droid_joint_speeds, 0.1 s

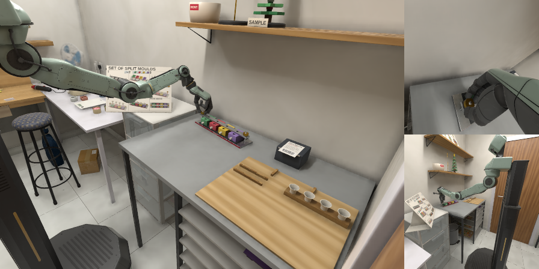R joints 11 57 46 -28 -79 51, 848 -234 74, 1 0 -100, 47 -88 0, 18, tips 19 38 148, 32 75 150, 8 75 149, -14 52 68. Torso joints 594. Base. Camera -188 -947 594, 72 50 -48, 58 -81 3

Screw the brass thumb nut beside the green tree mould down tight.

[0.00, 0.01, -0.02, 0.00, 0.01, 0.01, 0.85, -0.016, -0.052, 0.010, 0.009, 0.037, 0.005, 0.000, 0.025, 0.005, 0.000, 0.000, 0.000, 0.000, 0.000, 0.000, 0.00]
